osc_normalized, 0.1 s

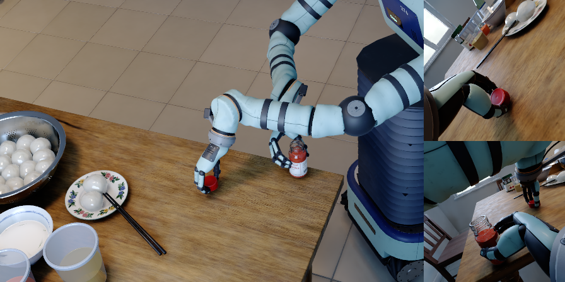R 543 186 51, -17 93 -34, 98 18 0, 36, tips 12 14 105, 17 62 105, 3 63 105. L 754 136 22, 0 0 -100, -87 -50 0, 31, tips 13 -17 104, 18 -62 105, 3 -60 105. Camera 965 1173 1188, -16 -70 -70, -93 35 -14

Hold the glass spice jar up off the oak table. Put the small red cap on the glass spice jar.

[0.005, -0.004, 0.037, 0.000, 0.000, 0.000, 0.47, 0.000, 0.000, 0.000, 0.000, 0.000, 0.000, 0.000, 0.000, 0.000, -0.026, 0.008, 0.130, 0.010, -0.029, 0.000, 0.59, 0.000, 0.000, 0.000, 0.000, 0.000, 0.000, 0.000, 0.000, 0.000]
